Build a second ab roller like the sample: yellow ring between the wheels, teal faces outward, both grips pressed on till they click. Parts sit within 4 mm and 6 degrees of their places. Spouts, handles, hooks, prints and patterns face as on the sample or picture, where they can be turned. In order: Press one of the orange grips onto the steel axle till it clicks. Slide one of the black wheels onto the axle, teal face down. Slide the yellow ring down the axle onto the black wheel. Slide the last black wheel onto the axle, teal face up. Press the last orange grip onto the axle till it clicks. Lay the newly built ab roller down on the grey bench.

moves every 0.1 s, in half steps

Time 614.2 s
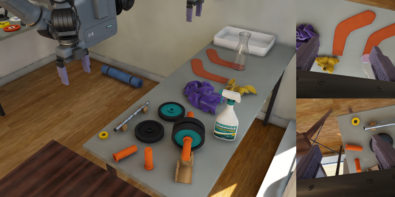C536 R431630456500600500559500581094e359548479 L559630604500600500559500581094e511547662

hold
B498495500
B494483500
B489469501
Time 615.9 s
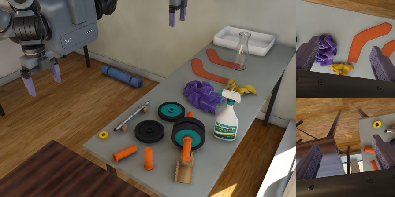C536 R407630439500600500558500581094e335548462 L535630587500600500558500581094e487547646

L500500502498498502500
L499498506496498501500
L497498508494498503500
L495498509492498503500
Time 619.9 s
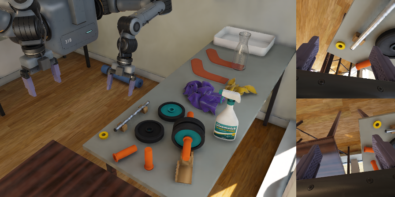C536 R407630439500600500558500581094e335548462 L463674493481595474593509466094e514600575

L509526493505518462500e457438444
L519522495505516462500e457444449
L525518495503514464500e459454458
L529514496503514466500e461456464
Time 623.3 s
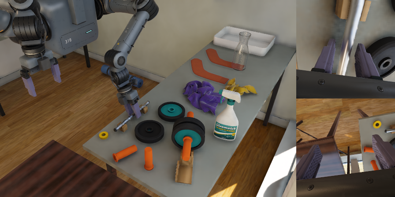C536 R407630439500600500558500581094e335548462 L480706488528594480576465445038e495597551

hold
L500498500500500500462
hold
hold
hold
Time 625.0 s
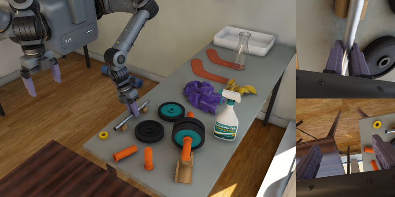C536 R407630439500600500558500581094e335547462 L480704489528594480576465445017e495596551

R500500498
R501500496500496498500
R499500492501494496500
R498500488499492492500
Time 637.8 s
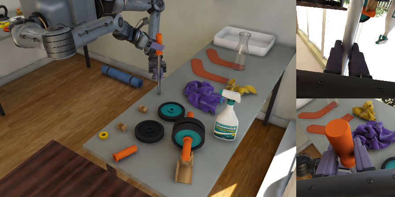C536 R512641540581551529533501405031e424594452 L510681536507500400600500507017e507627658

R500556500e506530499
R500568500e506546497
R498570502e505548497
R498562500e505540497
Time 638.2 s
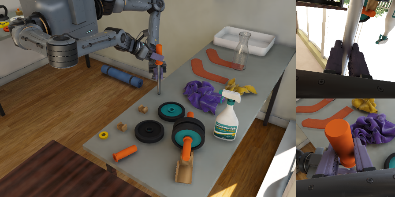C536 R512657541581551529533501405031e425602452 L510681536507500400600500507017e507627658

R500548500
R500534500
R498526500
R494530497
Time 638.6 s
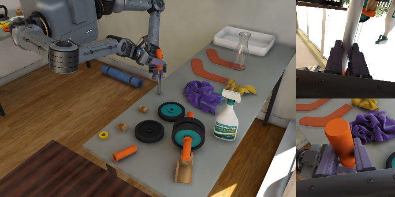C536 R513662541582549529532501405031e425607451 L510681536507500400600500507017e507627658

R492542499
R494544499
R494542501
hold
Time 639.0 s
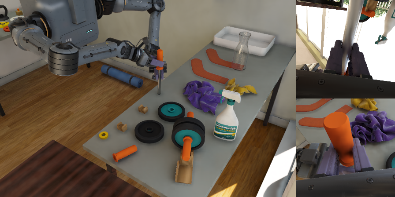C536 R513663540583548529532501405027e424609451 L510681536507500400600501507017e507627658

hold
R496526501
R498510502
R498502502
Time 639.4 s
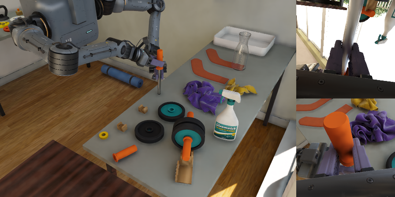C536 R513663541583548529533501406027e424609451 L510681536507499400600501507017e507627658

R498496502
R498494502
hold
hold
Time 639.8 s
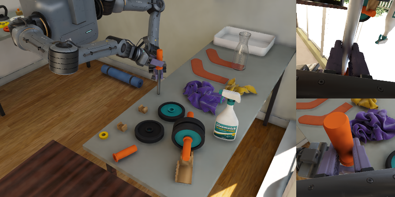C536 R512663541582550529533500406027e425608451 L510681536507499400600502507017e507627658

hold
R500500500 L500508500
R500504500502500502517
hold
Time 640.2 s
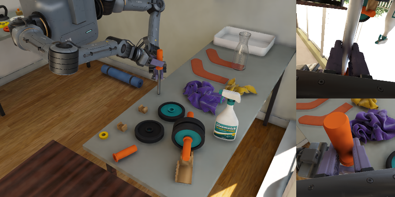C536 R512663541582550529533501406027e425608451 L510681536507499400600501507017e507627658

R500502502
hold
hold
hold
hold
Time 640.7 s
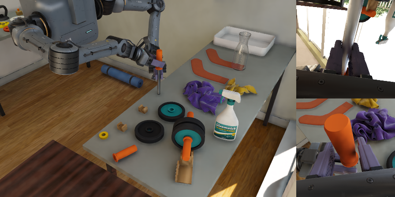C536 R512663541581550529533501406044e425608451 L510681536507499400600500507017e507627658

R485490494500500500511
R470480484
R457482462498502502500e464474469
R452488439497504504500 L500502502
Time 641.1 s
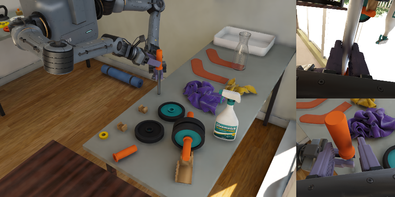C536 R507660537581551528532501405044e420605447 L510681536507500400600500507017e507627658

R460508414499506506500 L500490502501500496500
R474528399499506506500 L500476500501500492500
R486540395497506506500 L502474498501500480500
R495546392497506508500e432510466 L502486500503500464500
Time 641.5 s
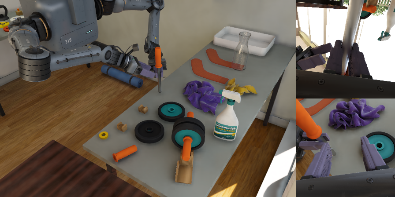C536 R500664516580555524528501404055e403606436 L510677536507500400599492507017e507625660

R497550393499508508500 L500492500503500448500
R497548393497508506500 L500492500503500436500
R497550395497506506500 L500490500505500424500
R499550395497506506500 L500488500506500414500
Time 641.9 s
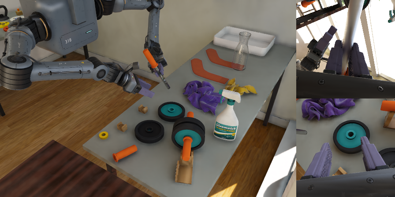C536 R499675492578559519523501403055e389610431 L510675536507500400584446506017e506624661

R499552395497508508500e467506491 L500488500507500410500
R498554399499508508500 L500488500507500410500
R499554409499506506500 L502488500505500410500
R496556425497506504500 L500490500505500410500
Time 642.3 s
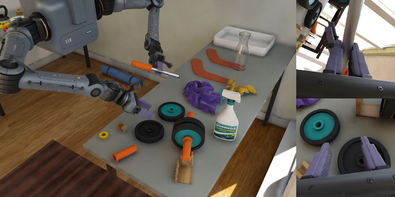C536 R499687469576563514518501402055e383612430 L510673536507500400529404502017e506623662

R498550453498504502500 L500488500505500410500
R499542482 L500488500507500410500
R501524496 L500488500507498410500
L500490500505500410500
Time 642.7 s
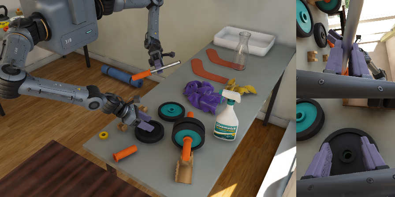C536 R498696463576564512516500401055e383616430 L510671536507500400460409497017e505622663

L500496500505500410500
L502502500507500410500
L500506500506500414500
L500508500505500422500
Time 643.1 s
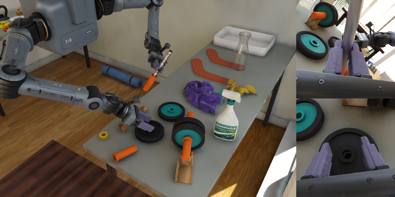C536 R498696463576564512516500401055e383616430 L510670536507500400414449494017e505622663

L500508500505500434500
L500508500503500448500
L500510500503500464500
L500512500501500480500
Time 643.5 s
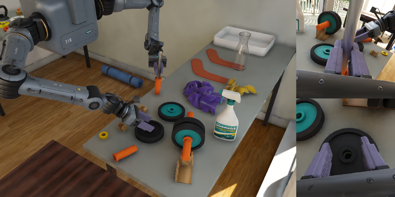C536 R498696463576564512516500401055e383616430 L510673536507500400400493493017e506623662

L500508500499500490500
hold
hold
R500514502 L500502502502500500532
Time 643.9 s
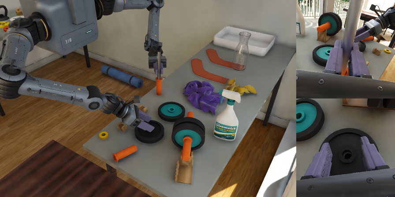C536 R498696463576564512516500401055e383616430 L510673536507499400400500493017e506623661

R499528504
R499530504 L500500502
R500522500
R500512500
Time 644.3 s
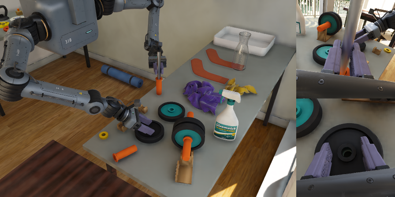C536 R499702463576564512516500401055e384620430 L510673536507500400400500493028e506623662

R500504500500500502460 L500502500
R500502500500500502460 L500512498
R500502500500500500460 L500522498
L500536498
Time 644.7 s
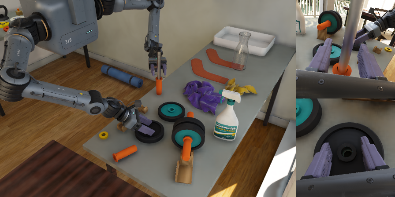C536 R499702463575564512516500401055e384620431 L510675536507500400400500493049e507624660

R498502500500500500460 L498546498
R498502500500500500464 L499558496
L501566494
L501558496
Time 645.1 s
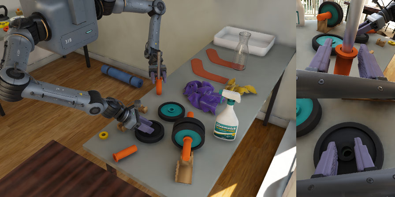C536 R499702463576564512516500401033e384620431 L510688535507500400400500493049e509632654

L500542498
L500522498
hold
hold
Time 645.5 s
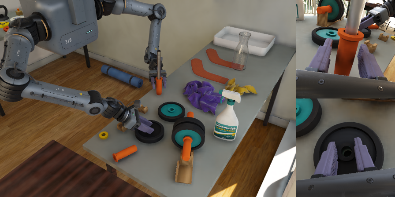C536 R498702463576564512516500401033e384620430 L510694534507500400400500493049e509636651

L500500502500500500460
L500500502500500500460
L500502500500500500460
hold
hold
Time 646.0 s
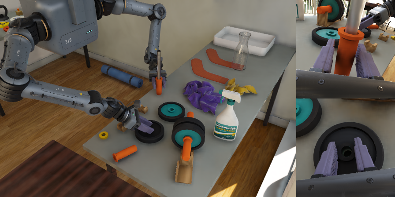C536 R498702463576564512516500401033e384620430 L510694534507500400400500493034e509636651

L500500502500500500460
hold
hold
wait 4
R500486500
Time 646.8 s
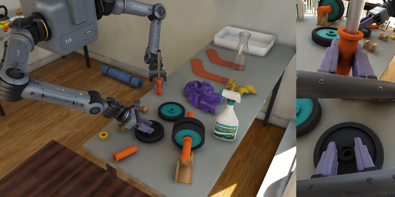C536 R498702463576564512516500401033e384620430 L510694534507500400400500493028e509636651

R501468504e500478498
R506444513
R507430525500498500500 L500500498
R506424541500496500500
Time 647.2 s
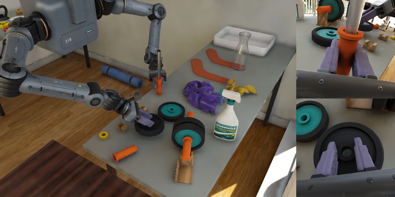C536 R499692466575565513517500401033e384614430 L510694534507500400400500493027e509635650

R511420554500496500500
R513420562500494500500
R513420566e529456508
R511424566500496498500e531452510
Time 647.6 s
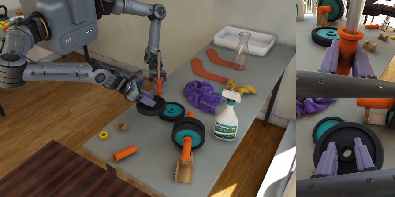C536 R501674480575565515520500402033e388605431 L510694534507500400400500493027e509636651

R513424566500494498500e533458513
R513422568500494500500e534458515
R513426566500494500500e538454519
R513426566
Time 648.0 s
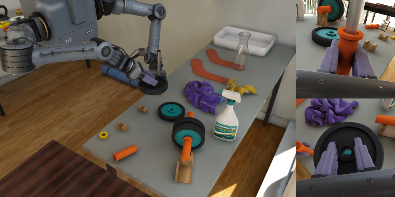C536 R504657495574564518524500403033e396595434 L510694534507500400400500493027e509636651

R513424568500496500500
R512426572500494500500
R512432574500494500500
R513438577500496500500
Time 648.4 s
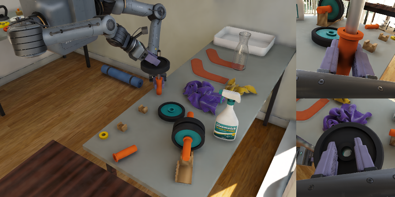C536 R507641511573565521528500404033e406585441 L510694534507500400400500493027e509636651

R515444581502496498500e546454547
R516460587502494498500
R516478589500494500500
R513492579
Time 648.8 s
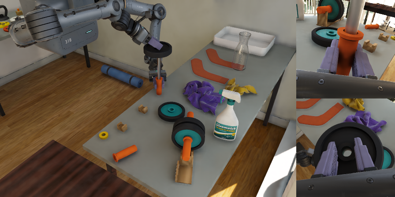C536 R510633530573564524531500405033e417577453 L510694534507500400400500493027e509636651

R509500564500498498500
R506510541
R503516523500498500500
R501510508
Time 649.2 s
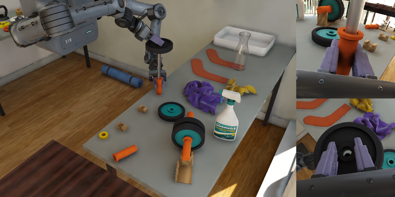C536 R512635540573564525532500405033e424577459 L510694534507500400400500493027e509636651

hold
hold
R500502500
R498506502
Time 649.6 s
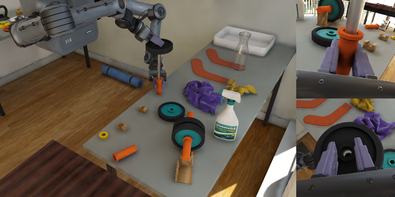C536 R512636540573564525532500405033e424577459 L510694534507500400400500493027e509636651

R498512502
R498518500
R500524498
R500530498
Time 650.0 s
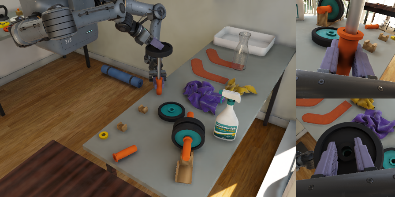C536 R511640540573564525532500405033e425580459 L510694534507500400400500493027e509636651

R500546500
R500562500e512534498
R500574500e512538498
R500580500e514548498
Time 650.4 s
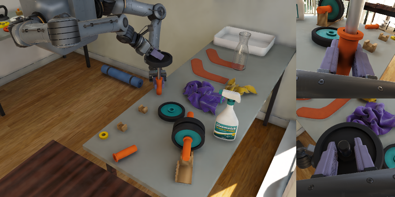C536 R512655540573564525533500405033e428587458 L510694534507500400400500493027e509636651

R500582500e512550498
R500580500
R500572500
R498560500
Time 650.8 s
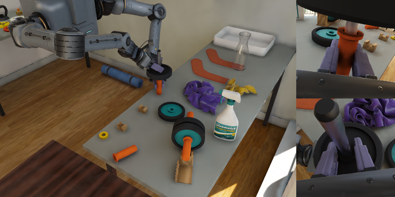C536 R512672540573564525532500405033e431598458 L510694534507500400400500493027e509636651

R498542500
R500528498500500500514
R502512498
R500504500
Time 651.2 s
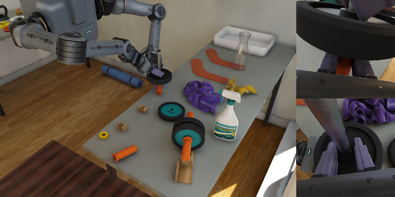C536 R512677540573564525533500405033e431603458 L510694534507500400400500493027e509636651

hold
hold
hold
hold
hold
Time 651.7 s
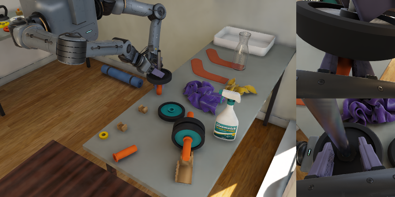C536 R512677540573564525533500405047e431603458 L510694534507500400400500493027e509636651

R483492494500500500513
R465480487
R448474470
R434480452e444472450
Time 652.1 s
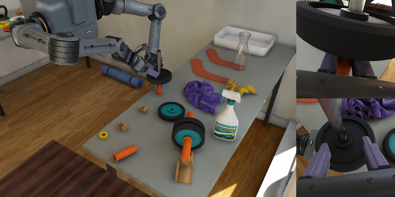C536 R503673535573564525532500405060e426600453 L510694534507500400400500493027e509636651

R430492436500498502500
R432504426500496502500
R436516422500496500500
R440522421
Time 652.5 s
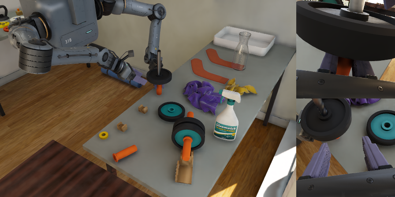C536 R489674521572564526534500406060e407600439 L510694534507500400400500493027e509636651

R443524419500498500500e392518450
R443526417500496500500e388512460
R443526417e385520468
R443526417500498500500
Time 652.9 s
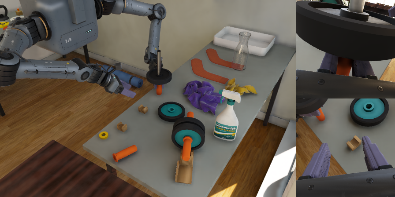C536 R475680500572564528536500407060e381604429 L510694534507500400400500493027e509635650

R443526417500496500500e379526487
R443528417e379530499 Le502502502
R445526418500498502500
R445526420500498502500
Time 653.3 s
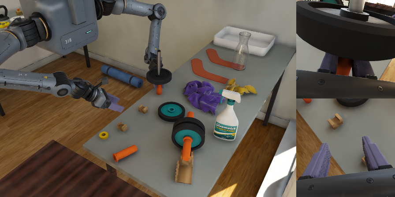C536 R463685484571564529538500408060e355609429 L510694534507500400400500493027e509636650

R445530418500498500500e404518521
R445534420500496500500
R448538424
R455540433
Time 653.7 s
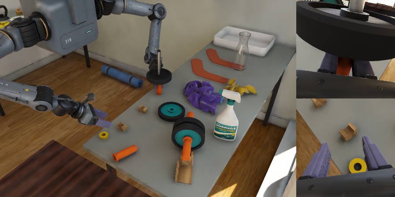C536 R450694465570564531540500408060e337612433 L510694534507500400400500493027e509635650

R472542456
R489540480
R499524496
hold
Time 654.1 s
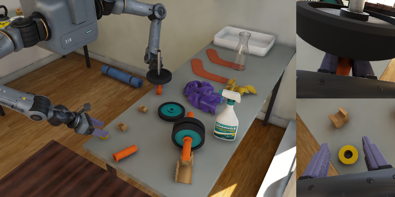C536 R447701460570564531540500409060e335614434 L510694534507500400400500493027e509635650

hold
hold
R500500500500498500500
R500502500
R502514500
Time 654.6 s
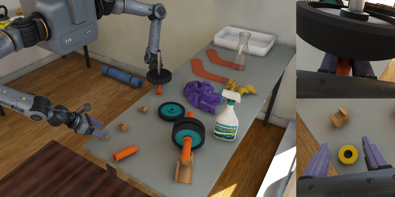C536 R447701460570564531541500409060e336614434 L510694534507500400400500493027e509635650

R502526500
R500528500
R500522498
R498512500
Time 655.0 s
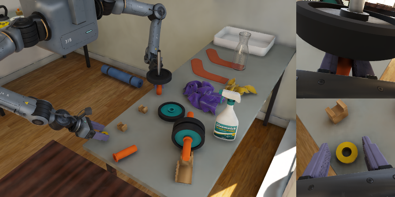C536 R447706460570564532541500409060e339615433 L510694534507500400400500493027e509635650

R500504500
hold
R500500500500500500460
R500500500500500500460
R500500500500500500460
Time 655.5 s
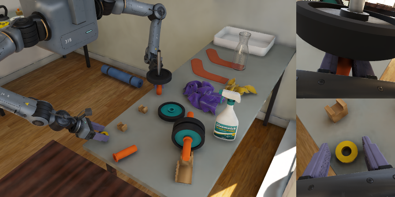C536 R447707460570564532541500409060e339615433 L510694534507500400400500493027e509635650

hold
hold
R500500500500500500460
R500500500500500500490
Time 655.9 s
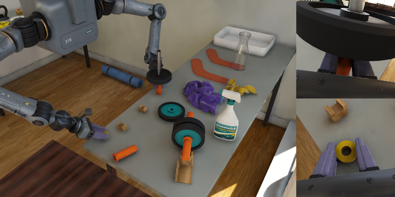C536 R447707460570564532541500409037e339615433 L510694534507500400400500493027e509635650

R500500500500500500490
R500500500500500500490
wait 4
R500482500
R503464505
R512448516
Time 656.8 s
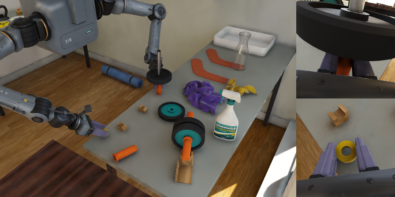C536 R448701461570564532541500409037e337614433 L510694534507500400400500493027e509635650

R524438530500496500500
R536432543500494500500
R545430555500494500500
R548432561500494500500
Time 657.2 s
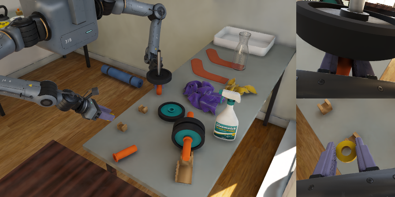C536 R455688470569564534544500410037e340612432 L510694534507500400400500493027e509635650

R551434566500492500500
R551436566500492500500e569474483 Le500500502
R551436566500494500500
R551436566500494500500
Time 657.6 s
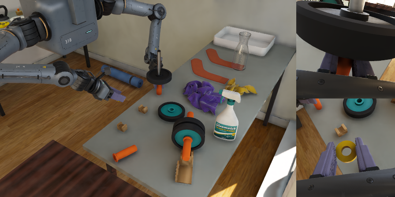C536 R466674484567565537549500413037e354606429 L510694534507500400400500493027e509636650

R551438568500494500500
R551438566500494500500
R551438566500492498500e586458508
R553438566500492498500
